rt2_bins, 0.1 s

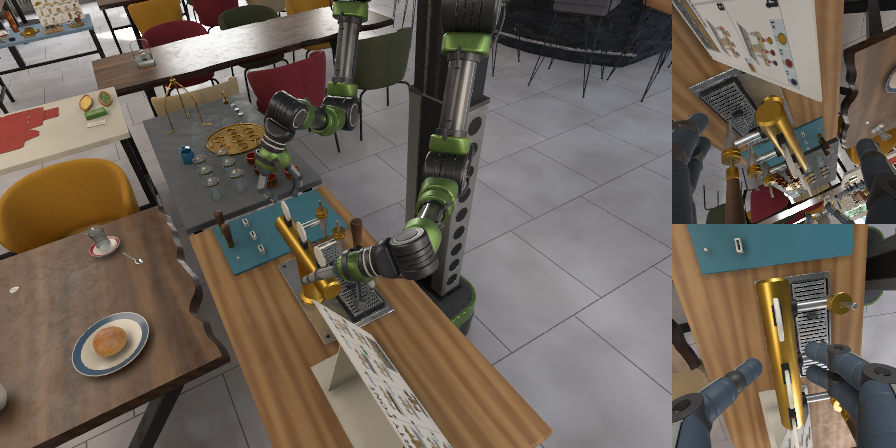R 534 33 329, -8 2 -100, -98 16 9, 38, tips 0 -28 145, 12 27 146, -12 27 147. L 584 360 293, 7 -54 -84, 83 -44 35, 126, tips 0 75 146, 12 -74 147, -12 -74 147. Base. Camera 893 893 1003, -39 -65 -66, -82 57 -8

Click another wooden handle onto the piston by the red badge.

0 135 111 122 128 128 120 178 128 128 128 128 128 128 128 128 128 128 128 128 128 128 128 0 128 128 128 128 128 128 128 128 128 128 128 128
